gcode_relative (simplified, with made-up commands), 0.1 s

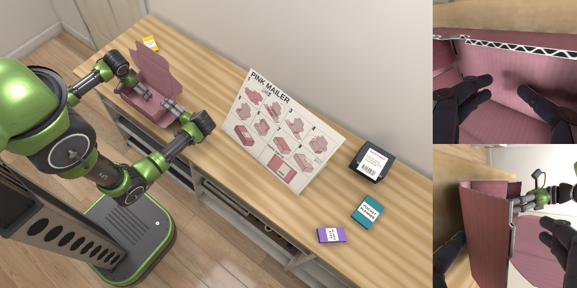R 481 -46 80, 4 96 -26, -13 26 96, 96, tips 0 -59 145, 12 54 147, -12 54 147. L 487 127 30, 19 -45 -87, 10 89 -44, 33, tips 0 25 145, 12 -25 147, -12 -25 147. Base. Camera 57 -640 1117, 36 30 -88, 64 -77 0

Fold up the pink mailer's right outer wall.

T1 G91 G1 X-0.3 Y0.6 Z0.7 A0.0 B0.0 C0.0 S92.8
T2 G91 G1 X0.0 Y0.0 Z0.0 A0.0 B0.0 C0.0 S61.8
